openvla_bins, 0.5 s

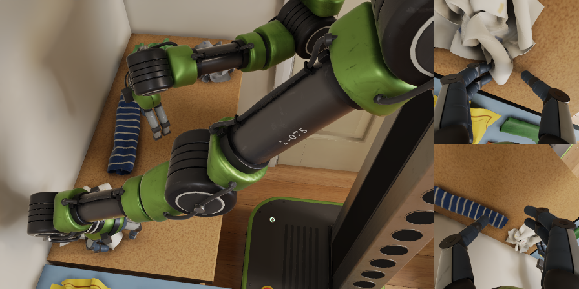R -152 -53 981, 3 57 82, 53 69 -50, 60, tips 0 -39 145, 12 37 147, -12 38 146. L -231 220 972, 4 49 87, 96 -26 10, 49, tips 0 33 146, 12 -33 147, -12 -33 147. Base. Camera 1697, -3 -57 -82

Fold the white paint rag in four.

128 128 128 128 128 128 121 128 128 128 128 128 128 128 128 128 130 127 128 128 128 128 100 128 128 128 128 128 128 128 128 128 128 128 128
